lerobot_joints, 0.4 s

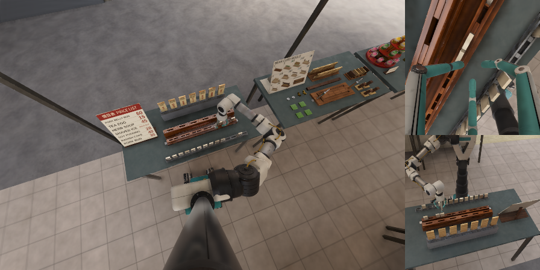R joints 48 53 -53 99 -114 94 29, 488 -254 114, 0 0 -100, -99 -13 0, 40, tips 0 -26 200, 23 13 200, -22 13 200. Torso joints 480. Base. Camera 33 -20 1159, 35 -7 -93, -20 -98 0
{"j1.pos": 47.8, "j2.pos": 52.9, "j3.pos": -53.1, "j4.pos": 98.8, "j5.pos": -113.9, "j6.pos": 94.1, "j7.pos": 29.1, "grip.pos": 23, "thumb_x.pos": 0.0, "thumb_y.pos": -26.3, "thumb_z.pos": 199.6, "index_x.pos": 23.1, "index_y.pos": 13.3, "index_z.pos": 199.9, "middle_x.pos": -22.3, "middle_y.pos": 13.0, "middle_z.pos": 199.9, "t1.pos": 479.9, "forward.pos": 0.0, "left.pos": 0.0, "turn_left.pos": 0.0}

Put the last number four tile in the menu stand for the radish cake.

{"j1.pos": 38.6, "j2.pos": 64.0, "j3.pos": -52.9, "j4.pos": 115.6, "j5.pos": -113.1, "j6.pos": 88.8, "j7.pos": 37.0, "grip.pos": 23, "thumb_x.pos": 0.0, "thumb_y.pos": -26.4, "thumb_z.pos": 199.5, "index_x.pos": 22.8, "index_y.pos": 13.1, "index_z.pos": 200.1, "middle_x.pos": -22.6, "middle_y.pos": 13.3, "middle_z.pos": 200.0, "t1.pos": 479.8, "forward.pos": 0.1, "left.pos": 0.2, "turn_left.pos": 0.0}
